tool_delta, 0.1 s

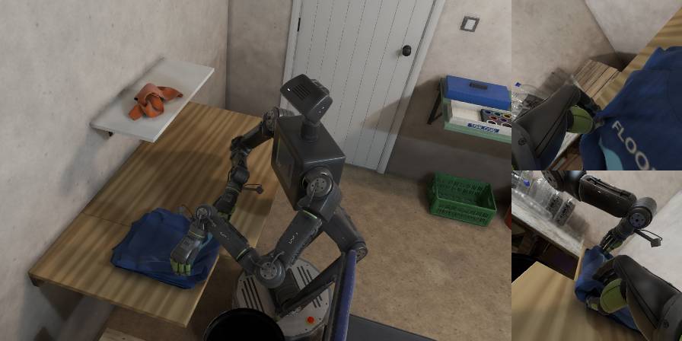R -41 1257 1114, -18 89 -42, -34 -46 -82, 32, tips 15 23 124, 21 70 126, 4 70 125, -12 71 121, -28 73 109. L -179 1239 897, -8 99 -13, 55 15 82, 0, tips 16 -38 125, 21 -54 127, 4 -51 127, -13 -47 122, -28 -49 109. Base. Camera 1327, 5 65 76, 100 -7 0

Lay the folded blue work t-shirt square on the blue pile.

R499497495501500500499t500500500i500500500m500500500r500500500l500500500 L500500500t506452470i498528486m501517490r500501500l500500500 B500500500
